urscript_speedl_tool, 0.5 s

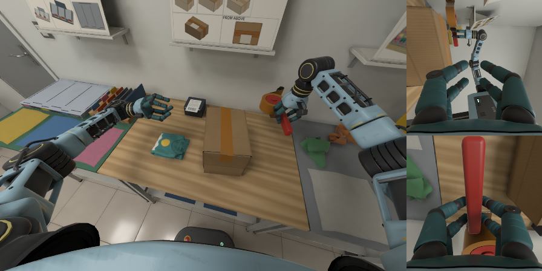R 350 427 431, 0 100 4, -99 0 11, 15, tips 18 -16 130, 19 15 131, -19 15 131, -19 -16 130. L -144 358 425, 98 -17 -9, -17 -98 2, 19, tips 18 18 131, 19 -18 131, -19 -18 131, -19 18 131. Base. Head 6 52. Camera 640, 0 79 62, 100 0 0

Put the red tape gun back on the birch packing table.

speedl(in_tool([0.004, -0.001, 0.073, 0.00, 0.00, 0.00]), a=5) # right
rq_move(255) # right
set_thumb([0.000, 0.000, 0.000]) # right
set_index([0.000, 0.000, 0.000]) # right
set_middle([0.000, 0.000, 0.000]) # right
set_ring([0.000, 0.000, 0.000]) # right
speedl(in_tool([0.000, -0.072, -0.013, 0.00, 0.00, 0.00]), a=5) # left
rq_move(211) # left
set_thumb([0.000, 0.000, 0.000]) # left
set_index([0.000, 0.000, 0.000]) # left
set_middle([0.000, 0.000, 0.000]) # left
set_ring([0.000, 0.000, 0.000]) # left
set_base([0.000, 0.000, 0.000])
set_head([0.00, 0.00])
